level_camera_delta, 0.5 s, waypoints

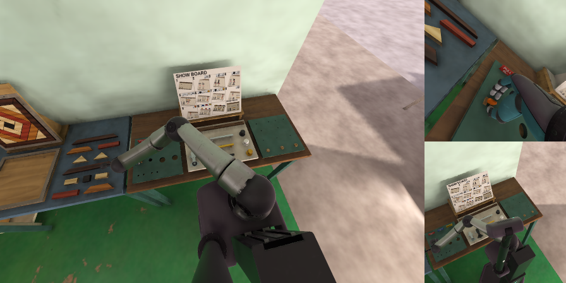R -458 845 351, 0 100 0, -20 0 98, 24, tips 15 26 124, 24 66 125, 6 65 126, -10 40 66, -22 39 59. Base. Head -12 60. Camera 1751, 0 87 50, 100 0 0

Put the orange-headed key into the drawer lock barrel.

R500503500500500500484t500507500i500491500m500489500r500500500l500500500
